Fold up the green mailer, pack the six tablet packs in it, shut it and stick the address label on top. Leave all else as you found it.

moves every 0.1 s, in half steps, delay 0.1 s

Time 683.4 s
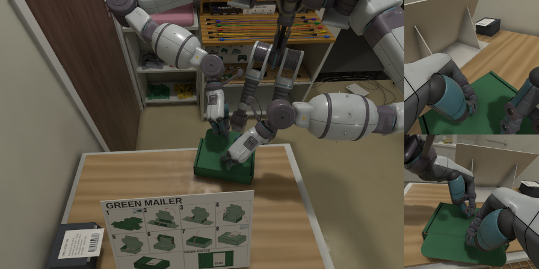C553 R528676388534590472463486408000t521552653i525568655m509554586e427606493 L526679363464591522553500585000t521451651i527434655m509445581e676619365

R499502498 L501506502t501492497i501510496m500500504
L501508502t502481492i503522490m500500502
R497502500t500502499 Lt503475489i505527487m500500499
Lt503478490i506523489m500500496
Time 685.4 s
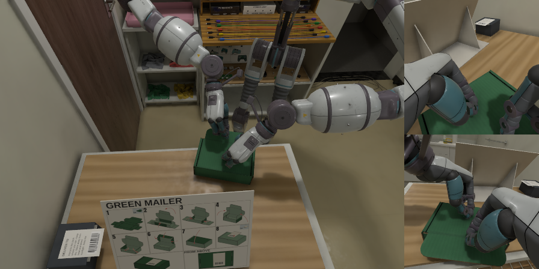C553 R528676388535590473464486408000t521551653i525568655m509554585e434591495 L526679364464590523553500585000t522454650i526441653m509446584e673603374

R499498498 L499506498t502482494i504519492m500500496
Lt501489496i503512495m500500496
Lt501496498i502505498m500500496
R499498498t500503499 L499500498t500503501i500497501m500499497
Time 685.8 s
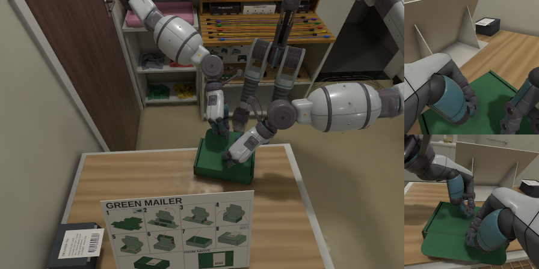C553 R528676388535590473464486408000t521551653i525568655m509554585e435591495 L526680364464590523553500585000t522454650i529441654m509446579e673603374

Lt499505501i498495501m500498499
Lm500499503
Lm500500505
Li499500500m500501505
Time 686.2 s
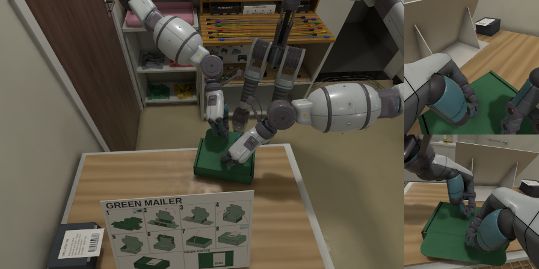C553 R528676388535590473464486408000t521551653i525568655m509554585e435591495 L526679363464590523553500585000t522457651i527436654m509445580e673603374

Lt500497500i500506499m500501504
Lt501486496i502517493
Lt503476491i505526487m500500499
Lt502479492i504521489m500500496
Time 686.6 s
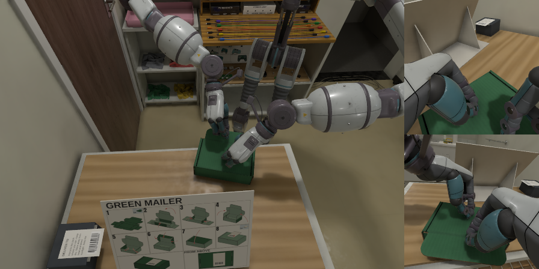C553 R528676388535590473464486408000t521551653i525568655m509554585e435591495 L526679364464590523553500585000t522455651i527441653m509446584e673603374

R498506504500492500500 L499504498t501487495i502513494
R495516512500482500500 L500510500t501495498i502505498m500500496
R491522518500476500500 L500510500t500502501i501498501m500500497
R490524519500474500500 L500510500t499505501i499496501m500499498
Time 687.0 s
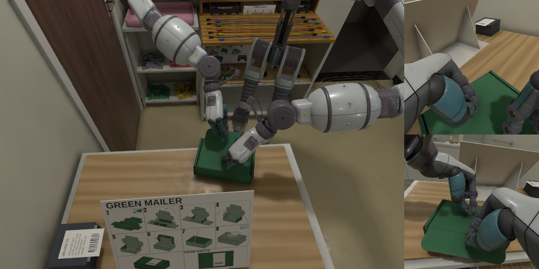C553 R527679390537590476473486405000t521551653i525568655m509554585e434590498 L526680364464590523553500585000t522454650i528439654m509446579e673603374

R492526519491480502500 Lt500494497i501508496m500499502
R495528519480490504500t500503499 Lt502483493i504521490
R499534521470498504500t500513495i502486495e508572560 Lt502480491i504523488
R498540520467502504500t502524489i505474488m500501498 Lt501482492i505520490m500500499
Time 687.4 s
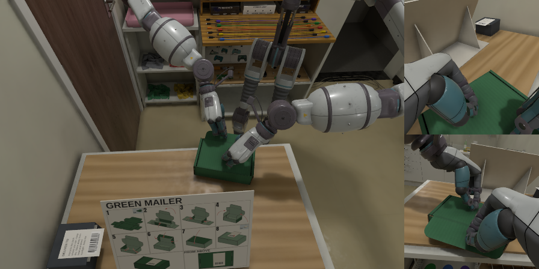C553 R526682393537588469482474405000t522553652i525569655m509554585e434596506 L526680364464590523553500585000t522453649i526440653m509445580e673603375

R497544513468502505500t503527487i505471486m500500497 Lt501489496i505513494m500499497
R497544505468502505500t504527488i506472487m500500496 Lt502485495i505517492
R496530495473500504500m500500496 Lt502481493i502521489
R496522493480500504500 Li499520490
